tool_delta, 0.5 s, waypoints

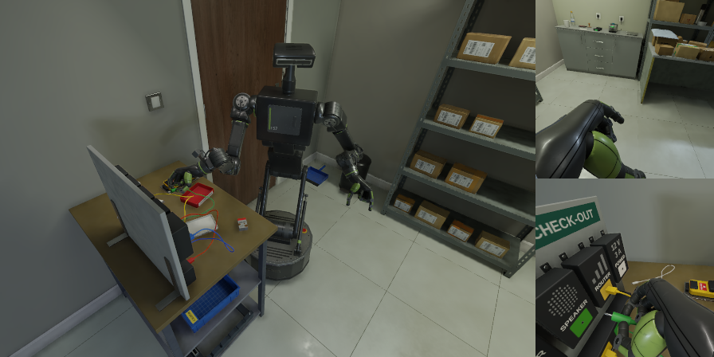R -348 661 779, -42 66 -62, -83 -1 56, 2, tips 18 34 106, 19 57 108, 7 44 65, -10 43 57, -22 41 52. L 429 770 843, -21 75 -63, -95 0 32, 54, tips 15 0 125, 15 -94 126, 7 -44 74, -10 -40 66, -21 -39 59. Base. Camera 909, 2 60 80, 100 -3 0

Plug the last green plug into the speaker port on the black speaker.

R506489561487465514498t500506497i501494497m500501498r500500500l500500499 L500500500500500500501t500500500i500500500m500500500r500500500l500500499 B500500500
